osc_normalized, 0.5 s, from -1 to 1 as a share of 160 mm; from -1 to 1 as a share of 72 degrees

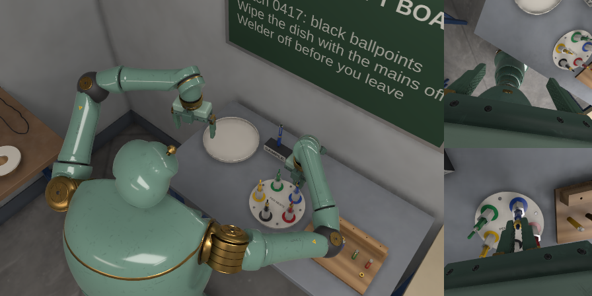R 478 -351 967, 1 1 -100, -34 -94 -1, 13. L 410 0 1202, 0 0 -100, 0 -100 0, 110. Base. Camera -318 -401 2166, 56 24 -79, 36 -93 -3

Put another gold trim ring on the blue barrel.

[0.000, 0.001, -0.010, 0.000, 0.000, 0.000, 1.00, 0.000, 0.000, 0.000, 0.000, 0.000, 0.000, -1.00, 0.000, 0.000, 0.000]
